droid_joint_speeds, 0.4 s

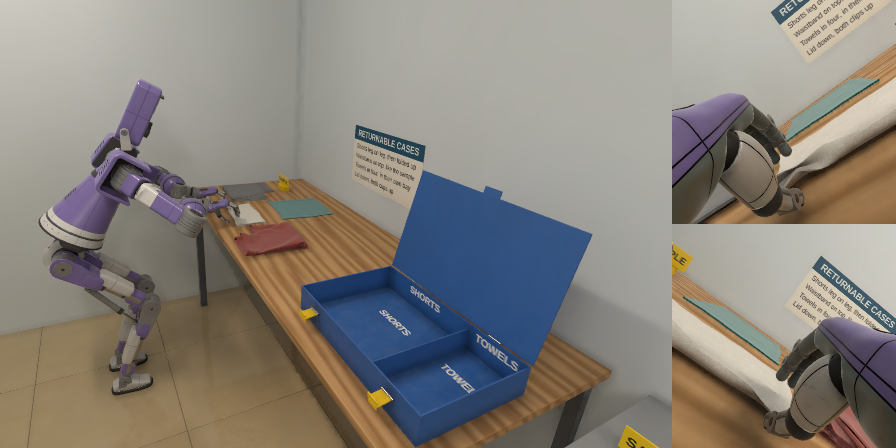R joints 89 48 -88 133 -18 -84 89, 524 -107 37, 61 -1 -79, 79 2 61, 36, tips 15 22 124, 21 72 126, 4 72 125, -13 73 121. L joints 85 43 -84 131 -19 -85 85, 526 80 37, 61 0 -79, -79 4 -61, 37, tips 15 -21 124, 21 -73 125, 4 -73 126, -13 -73 121. Torso joints 320. Base. Camera -33 -1996 789, 48 80 -37, 87 -50 6

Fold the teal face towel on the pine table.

[0.35, 0.00, 0.25, 0.03, 1.01, -0.05, -0.24, 0.56, -0.001, -0.005, 0.000, 0.000, 0.006, 0.000, 0.000, 0.008, 0.000, 0.000, 0.008, 0.000, 0.29, -0.05, 0.32, 0.02, 0.97, -0.15, -0.29, 0.56, 0.000, 0.007, 0.000, 0.000, -0.003, 0.000, 0.000, -0.003, 0.000, 0.000, -0.008, 0.000, 0.000, 0.000, 0.000, 0.000]
